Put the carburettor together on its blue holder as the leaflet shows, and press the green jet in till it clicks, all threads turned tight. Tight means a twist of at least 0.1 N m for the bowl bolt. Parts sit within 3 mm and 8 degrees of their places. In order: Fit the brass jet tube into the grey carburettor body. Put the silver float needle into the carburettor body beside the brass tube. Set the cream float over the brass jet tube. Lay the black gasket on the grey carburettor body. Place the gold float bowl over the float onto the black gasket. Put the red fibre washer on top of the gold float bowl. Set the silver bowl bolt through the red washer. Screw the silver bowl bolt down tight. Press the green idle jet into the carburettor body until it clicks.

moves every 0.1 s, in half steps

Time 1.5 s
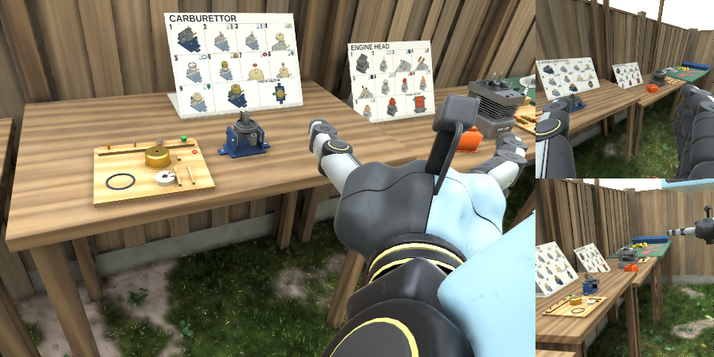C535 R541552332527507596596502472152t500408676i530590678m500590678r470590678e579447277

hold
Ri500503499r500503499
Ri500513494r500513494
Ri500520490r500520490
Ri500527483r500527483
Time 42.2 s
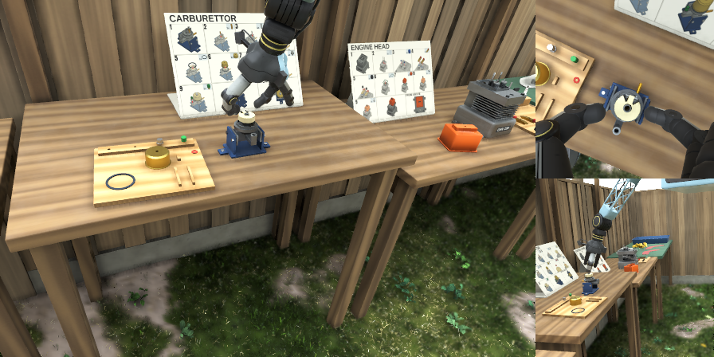C535 R495600459474593525573502569053t500461662i530624657m500537664r470625657e529451363

R445480461489534500500
R430502449487542500500
R426516445487548499500
R421524442485550499500
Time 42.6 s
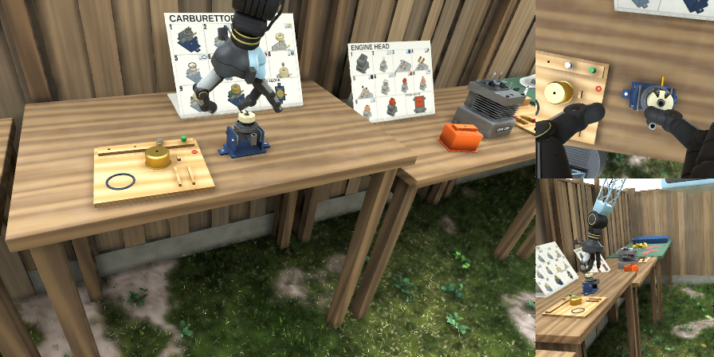C535 R482599450481595524589506545053t500461662i530624657m500538665r470625657e511436371

R421526444485548499500
R423528443486548497500
R423526443486548497500
R419528443484550497500
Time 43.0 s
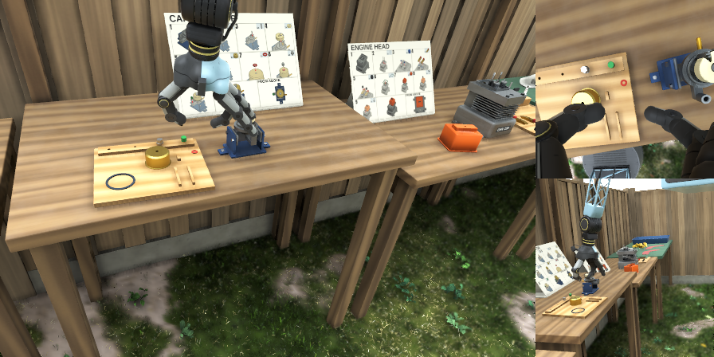C535 R467605438489597520599509510053t500461662i530624657m500537665r470625657e484430379

R417530439484552497500
R415532438484554497500
R412532437484554497500
R412532437484554497500e380518505
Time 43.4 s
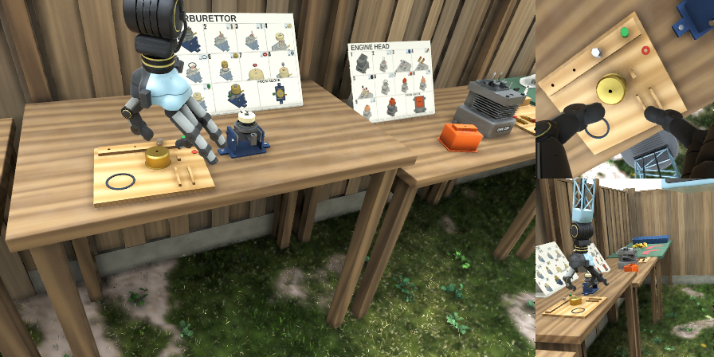C535 R450611425496599511596507471053t500461662i530624657m500537665r470625657e456431382

R418534441485552499500e391522500
R423538443485550499500e394528497
R433540453489542498500e416534497
R451538465491530499500e442534498
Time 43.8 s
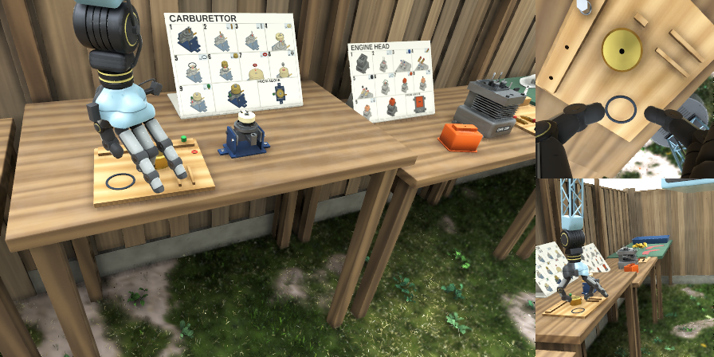C535 R436617415499600503582503443053t500460662i530624657m500537665r470625657e436436382

R474534478496518500500e464532501
R488528492498508501500
R497516497
hold
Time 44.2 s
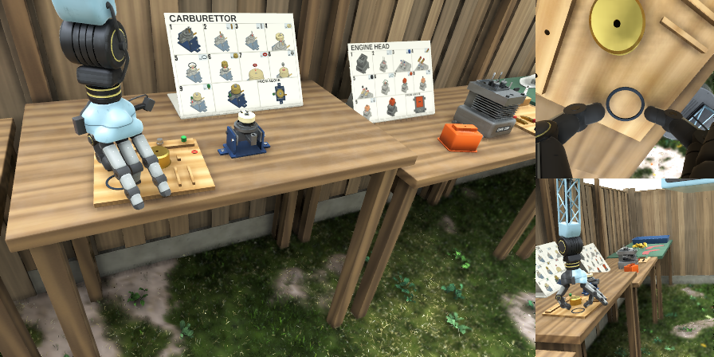C535 R431624411500600500575500433053t500460662i530624657m500537665r470625657e432442382

hold
R500500500
hold
R500506500
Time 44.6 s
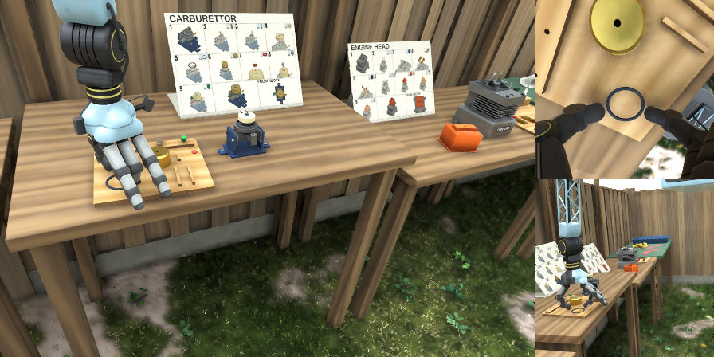C535 R431624411500600501575500434053t500460662i530624657m500537665r470625657e432442382

R501514497
R501520497
R502516499
R501508502
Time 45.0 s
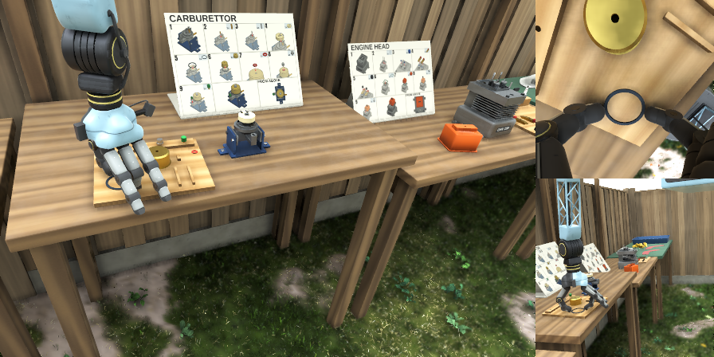C535 R431627410500600500575500434053t500461662i530624657m500538664r470625657e432444383

R500508500
R500510500t500502498m500498498
Rt500506496m500494496
Rm500494497
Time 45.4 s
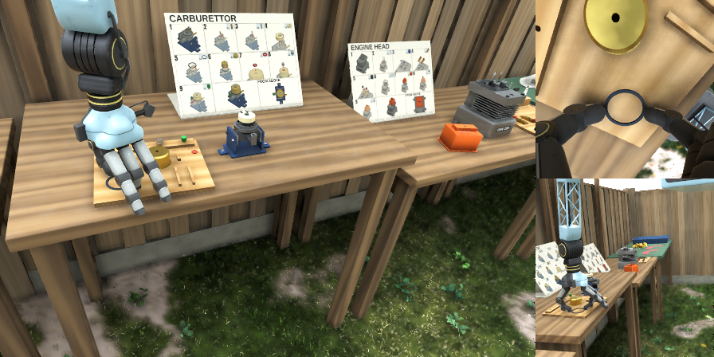C535 R430628410500600501575501434049t500462660i530624657m500535662r470625657e432445383

Rm500495498
Rt500500502i500499501m500497500r500499501
Rt500502501i500494505m500495499r500494505
Ri500493506r500493506
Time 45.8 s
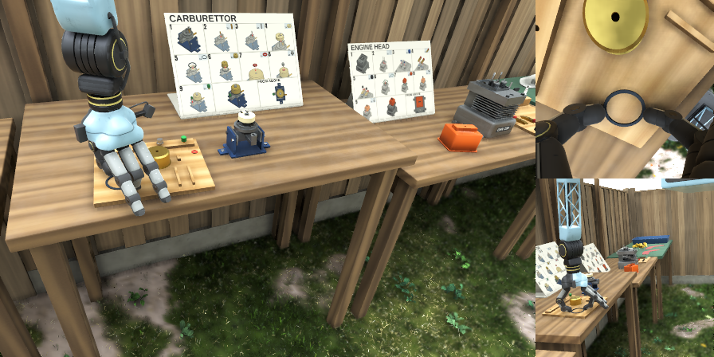C535 R431628410500600501575501434050t500462660i530623658m500535661r470623658e432445383

Rt500504500i500492506m500494498r500492506
Ri500492506r500492506
Rt500504499i500492506r500492506
Ri500492505r500492505
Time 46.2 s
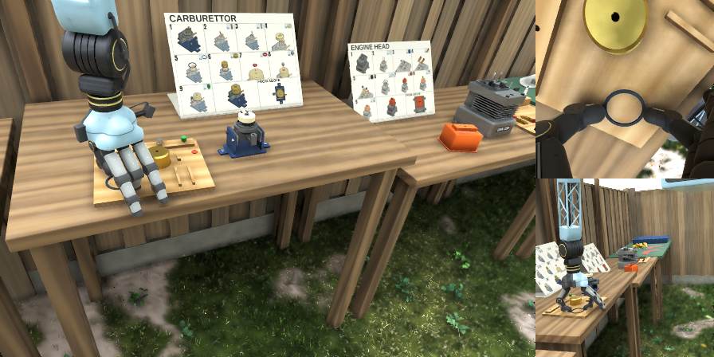C535 R431628410499600501575501434050t500462660i530613666m500535661r470613666e433445383

R502502499497500499500i500492505r500492505
R503490501i500492505r500492505
R508476504499498498500i500493504r500493504
R523458517500490500500
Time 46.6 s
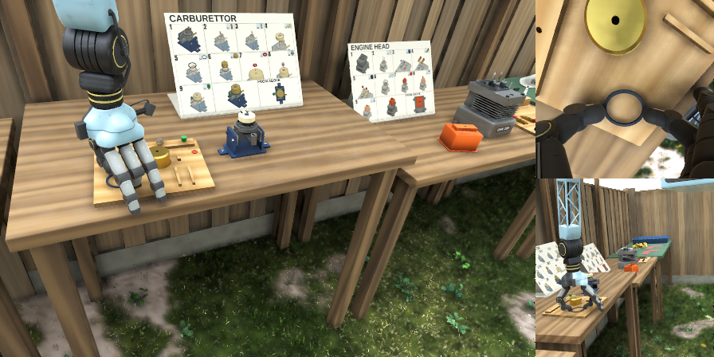C535 R431626411500600500575500434050t500462660i530603672m500535661r470603672e432443383

R542448531500480500500
R563450547500470500500
R575456557500464500500
R584462565500460500500
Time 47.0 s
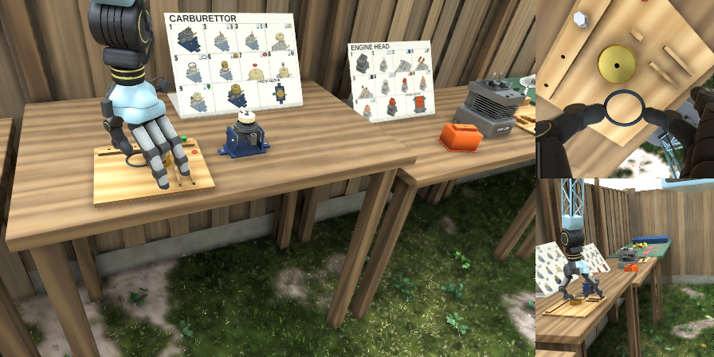C535 R440617418500600500585500447050t500462660i530601673m500535661r470601673e442436383

R589464567500460500500i500499501r500499501e589492505
R592468568500458500500
R590468569500458500500
R587468568500458500500
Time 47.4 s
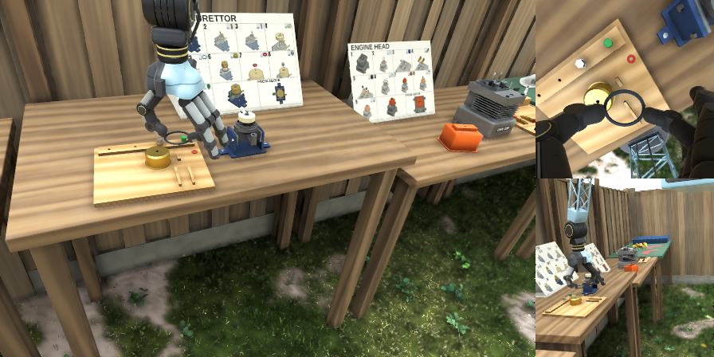C535 R461609433500600500597500478050t500462660i530600674m500535661r470601674e460434383

R587468568500460500500
R589468567500458500500
R589468567502458499500
R587472566502460499500e580522491
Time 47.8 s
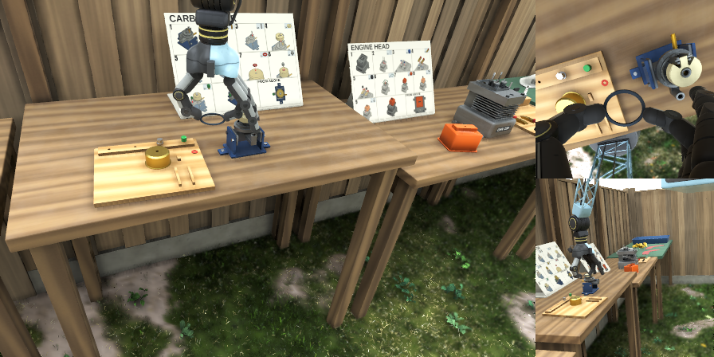C535 R479602447500600500600500508050t500462660i530600674m500535661r470600674e476437382

R581476563500462500500e574530492
R572488554500468500500
R557500543501474502500
R533514526502484499500
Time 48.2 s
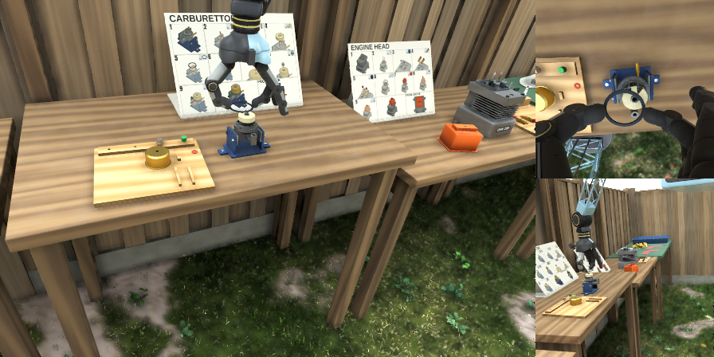C535 R493600459500600499595500531050t500462660i530600674m500535661r470600674e488444381

R518518513502492499500
R504514505
hold
R498500501
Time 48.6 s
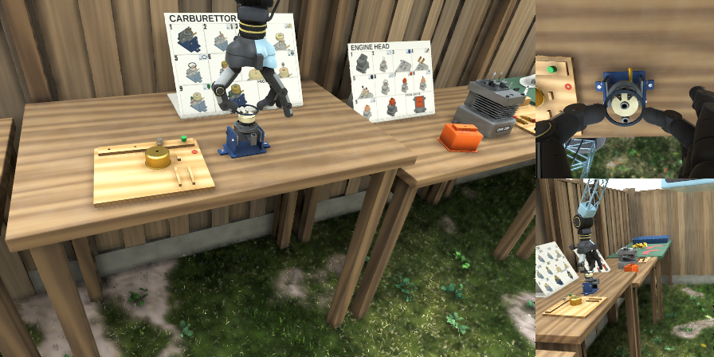C535 R496602461500600500594500535050t500462660i530600674m500535661r470600674e490448381

hold
hold
hold
R500502500
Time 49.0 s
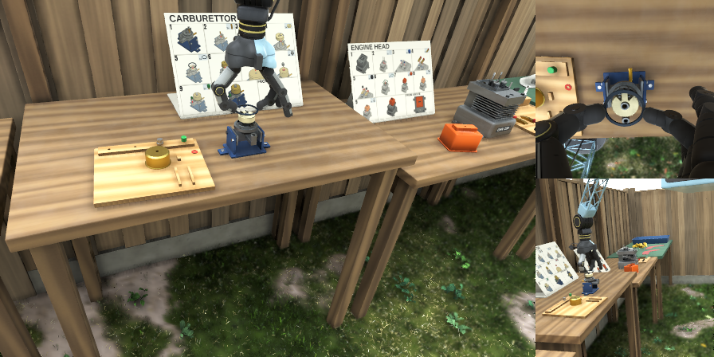C535 R496602461500600500594500534050t500462660i530600674m500535661r470600674e490448381

R501504497498500501500
R501506497
R502508499498500501500
R500516500498500501500
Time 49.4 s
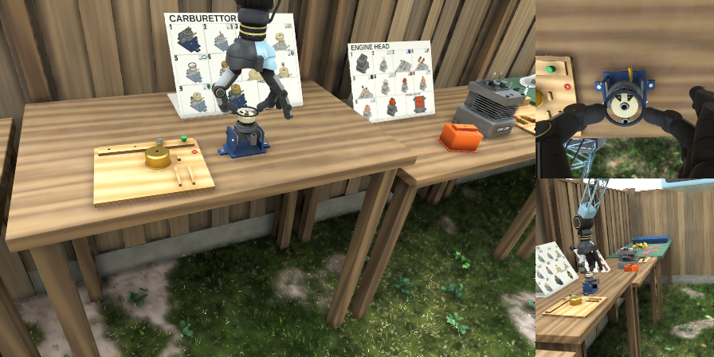C535 R496604460499600499594501535050t500462660i530600674m500535661r470600674e490449381

R500524500
R498528501
R500524500
R499516498
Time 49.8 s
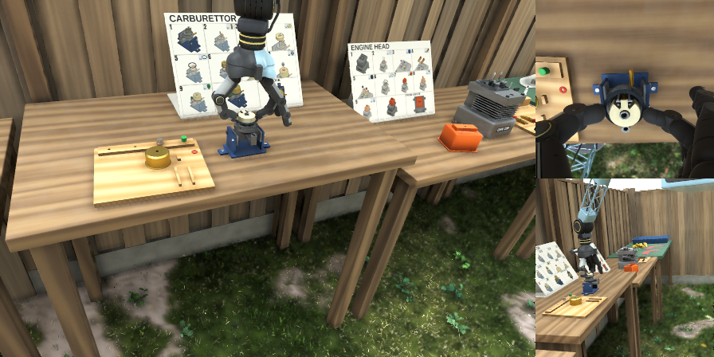C535 R496609460499600498594501535050t500462660i530600674m500535661r470600674e490454382

R499510498
hold
hold
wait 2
R503500501498500501500
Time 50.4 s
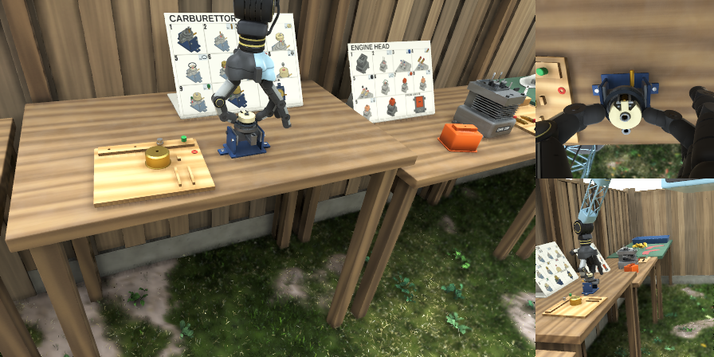C535 R496610460499600498594501534050t500462660i530600674m500535661r470600674e490455382

R503504501
R500506500
R497506499
R500506500
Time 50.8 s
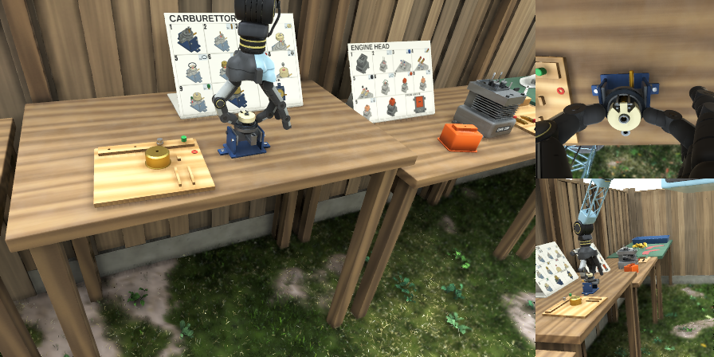C535 R496611460499600498594502534050t500462660i530600674m500535661r470600674e490457382

R500506500
R500506500
hold
hold
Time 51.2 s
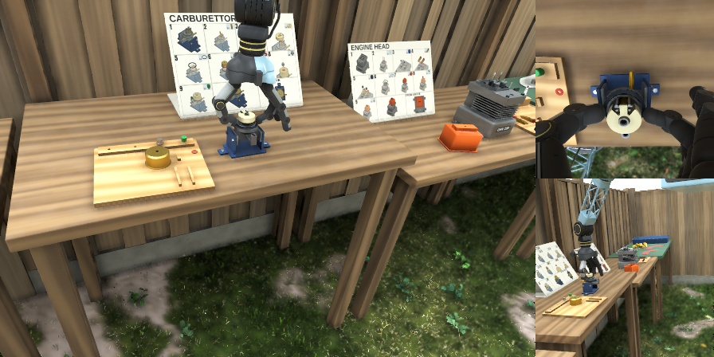C535 R496612460499600498594502534050t500462660i530600674m500535661r470600674e490458382

R500500500
hold
Rm500496499
Rt500501500m500499500
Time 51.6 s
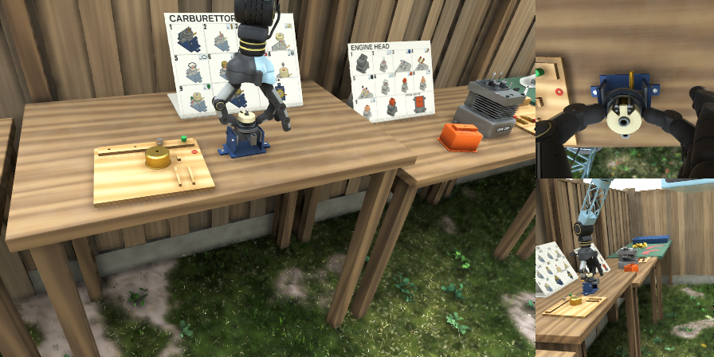C535 R496612460499600498594502534050t500462660i530600674m500535661r470600674e490458382

Rt500500501m500500501
Rt500499501m500501501
Rt500498502m500502502
Rt500498503m500502503
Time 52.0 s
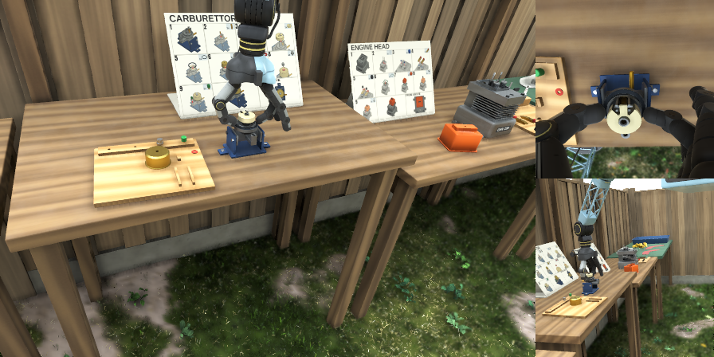C535 R496612460499600498594502534051t500461661i530600674m500536662r470600674e490458382

Rt500499501i500504498r500504498
Ri500506497r500506497
hold
hold
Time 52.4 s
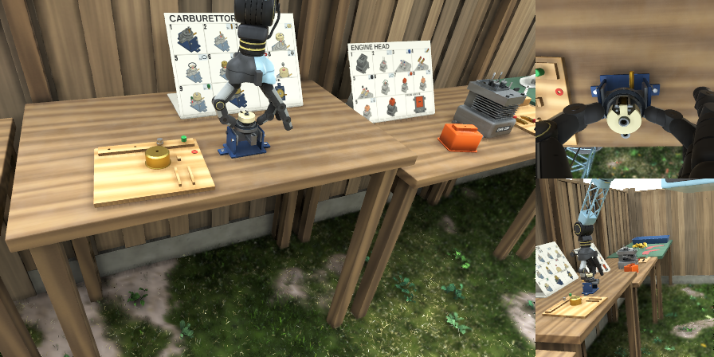C535 R496612460499600498594502534054t500460662i530605671m500538664r470606671e490458382

Rt500499500
R500498500t500498502m500501502
R500488500t500495507i500505497m500505507r500504497
R499474498t500495509i500511492m500506509r500511492
R497450497i500512491r500514490
